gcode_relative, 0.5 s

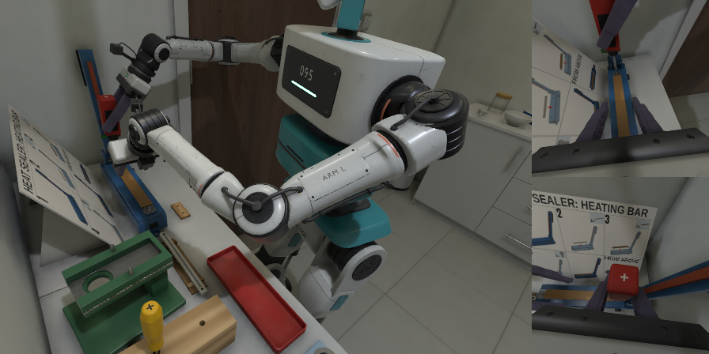R 550 -363 210, 61 10 -78, 17 -99 0, 42. L 499 -223 139, 16 -64 -75, -97 -25 0, 56. Base. Camera 499 519 599, -41 -73 -55, -90 42 12

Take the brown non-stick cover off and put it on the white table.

T1 G91 G1 X0.0 Y0.0 Z0.0 A0.0 B0.0 C0.0 S31.8
T2 G91 G1 X1.9 Y-6.3 Z-2.7 A1.0 B0.2 C-0.1 S56.0
